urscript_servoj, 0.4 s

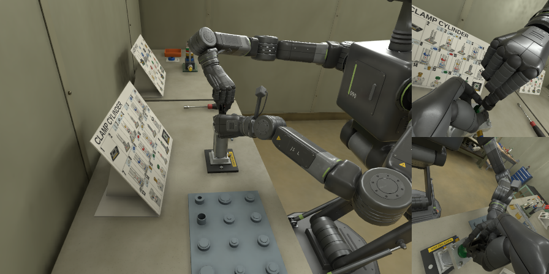R joints 96 11 -77 46 120 -98 -84, 544 -32 226, 2 3 -100, -57 82 1, 7, tips 15 31 124, 16 61 125, 6 43 71, -10 40 62, -21 39 56. L joints 66 37 -70 102 49 -28 96, 544 -29 180, 0 -91 -42, -100 0 0, 2, tips 16 -34 124, 16 -58 125, 6 -45 63, -10 -43 56, -22 -42 51. Torso joints 272. Base. Camera 682 778 614, -9 -85 -53, -100 9 2
servoj([1.6775, 0.1915, -1.3483, 0.7968, 2.1009, -1.7026, -1.4748]) # right
rq_move(238) # right
set_thumb([0.015, 0.031, 0.124]) # right
set_index([0.016, 0.061, 0.125]) # right
set_middle([0.006, 0.043, 0.071]) # right
set_ring([-0.010, 0.040, 0.062]) # right
set_little([-0.021, 0.039, 0.056]) # right
servoj([1.1461, 0.6486, -1.2304, 1.7865, 0.8493, -0.4837, 1.6741]) # left
rq_move(249) # left
set_thumb([0.016, -0.034, 0.124]) # left
set_index([0.016, -0.058, 0.125]) # left
set_middle([0.006, -0.045, 0.063]) # left
set_ring([-0.010, -0.043, 0.056]) # left
set_little([-0.022, -0.042, 0.051]) # left
set_torso([0.272])
set_base([0.000, 0.000, 0.0000])

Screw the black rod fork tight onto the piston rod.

servoj([1.6738, 0.2110, -1.3463, 0.8285, 2.0989, -1.6776, -1.4355]) # right
rq_move(255) # right
set_thumb([0.016, 0.041, 0.121]) # right
set_index([0.017, 0.051, 0.122]) # right
set_middle([0.006, 0.044, 0.066]) # right
set_ring([-0.010, 0.041, 0.057]) # right
set_little([-0.021, 0.040, 0.052]) # right
servoj([1.1470, 0.6501, -1.2300, 1.7883, 0.8508, -0.4844, 1.6745]) # left
rq_move(255) # left
set_thumb([0.022, -0.067, 0.108]) # left
set_index([0.023, -0.024, 0.106]) # left
set_middle([0.006, -0.045, 0.062]) # left
set_base([0.000, 0.000, 0.0003])
